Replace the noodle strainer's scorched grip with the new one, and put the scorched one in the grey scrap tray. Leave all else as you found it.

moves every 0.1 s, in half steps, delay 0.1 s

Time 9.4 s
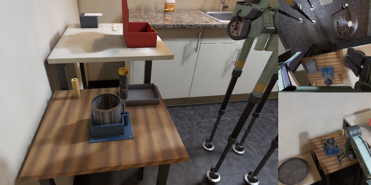C534 R579541375500600500494500400120e657522394

hold
B505500500
B518500500
B532500500
B537500500
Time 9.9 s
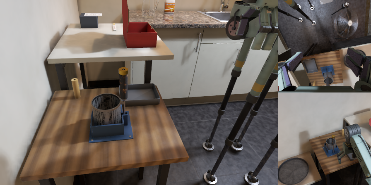C534 R573541376500600500494500400120e651522394

B531500500
B516500500
hold
hold
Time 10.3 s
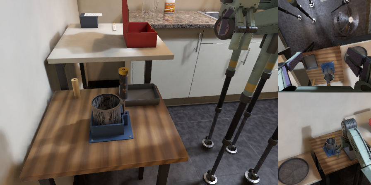C534 R564541376500600500494500400120e642521395

hold
hold
hold
hold
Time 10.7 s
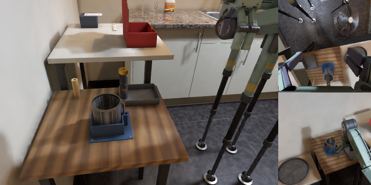C534 R565541376500600500494500400120e643522395

R482502502494520504494e498498499
R462502505486544510484e496496500
R446502508478564513500e496500499
R437504509475576516480e497504497
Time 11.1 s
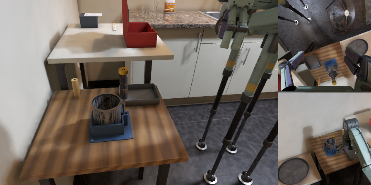C534 R558542377493599492467490406105e642521395

R428504510472580513500e487514489
R424504510466578511487e476522483
R421504511462578510500e475526482
R424504510461578507483e476526483
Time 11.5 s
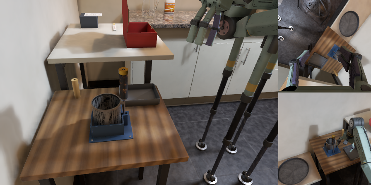C534 R542543379476595478424468444083e638525392

R424504510456578503500e474524484
R426504511453572500485e475518487
R424504510449570498500e472512490
R421502511446570495490e472510490
